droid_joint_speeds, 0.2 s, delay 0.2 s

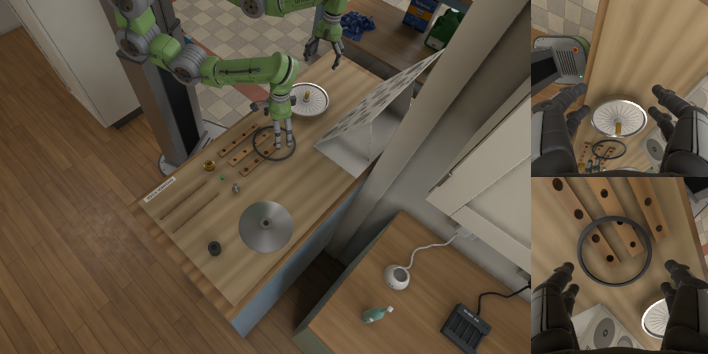R joints -2 -14 75 52 120 148 -7, 501 -181 967, 0 0 -100, -63 78 0, 126, tips 18 -72 146, 18 72 146, -18 72 146, -18 -73 146. L joints 1 0 63 55 117 162 -69, 537 168 995, 0 -14 -99, 100 0 0, 91, tips 18 54 147, 18 -53 147, -18 -54 147, -18 54 146. Torso joints 760. Base. Camera 725 -828 1835, -18 46 -87, 92 40 2

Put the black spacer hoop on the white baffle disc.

[0.04, 0.04, -0.28, 0.13, 0.16, -0.21, 0.19, 0.00, 0.000, -0.019, -0.011, 0.000, 0.009, -0.005, 0.000, 0.008, -0.005, 0.000, -0.009, -0.005, 0.00, 0.00, 0.00, 0.00, 0.00, 0.00, 0.00, 0.28, 0.000, 0.000, 0.000, 0.000, 0.000, 0.000, 0.000, 0.000, 0.000, 0.000, 0.000, 0.000, 0.000, 0.000, 0.000, 0.00]
